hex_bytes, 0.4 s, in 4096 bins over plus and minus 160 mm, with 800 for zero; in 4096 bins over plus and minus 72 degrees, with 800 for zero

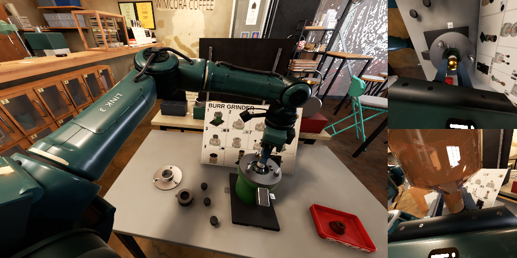R 479 219 161, -78 -1 63, 63 0 78, 42. L 221 319 309, 0 100 0, 48 0 88, 24. Base. Head 29 35. Camera 532, 0 57 82, 100 0 0

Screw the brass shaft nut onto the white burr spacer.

800800800800800800B5E7F3808839800800800DE4800800800800800
